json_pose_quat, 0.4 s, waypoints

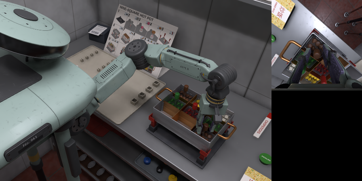R 534 -409 180, 0 0 -100, -62 79 0, 37. Base. Camera -165 -603 945, 59 45 -66, 64 -77 4
{"arm": {"position": [0.534, -0.409, 0.180], "rotation": [0.000, 0.326, -0.945, -0.001], "gripper": 0.037}, "base": [0.000, 0.000, 0.000]}

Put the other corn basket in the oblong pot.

{"arm": {"position": [0.534, -0.409, 0.200], "rotation": [0.000, 0.326, -0.945, -0.002], "gripper": 0.038}}
